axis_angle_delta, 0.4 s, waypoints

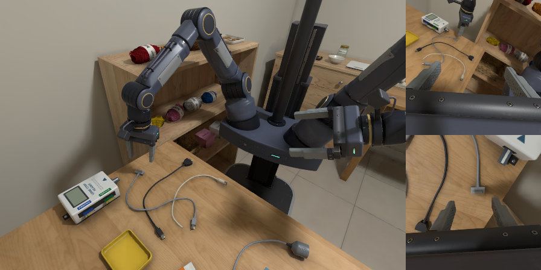R 547 -330 87, 6 -5 -100, 35 -93 7, 62. L 441 102 299, 4 -91 -41, -95 -16 26, 110. Camera 913 96 580, -71 -38 -60, -50 86 5

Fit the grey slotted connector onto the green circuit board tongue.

right position: 0.5 -1.1 -3.6; rotation: -0.50 0.28 -0.82 5.7
left position: 0.0 0.0 0.0; rotation: -0.48 -0.59 -0.65 0.1
